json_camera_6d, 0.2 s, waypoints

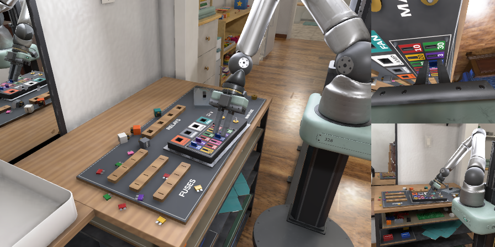R 109 25 899, -30 96 0, 84 26 -48, 17. Base. Camera 521, 0 -87 -49
{"arm": {"position": [0.109, 0.025, 0.899], "rotation": [0.455, 0.143, 0.879, 0.840, 0.258, -0.477], "gripper": 0.017}, "base": [0.000, 0.000, 0.000]}

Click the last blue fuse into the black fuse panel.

{"arm": {"position": [0.109, 0.024, 0.899], "rotation": [0.455, 0.152, 0.877, 0.840, 0.254, -0.480], "gripper": 0.032}, "base": [0.000, 0.000, 0.000]}
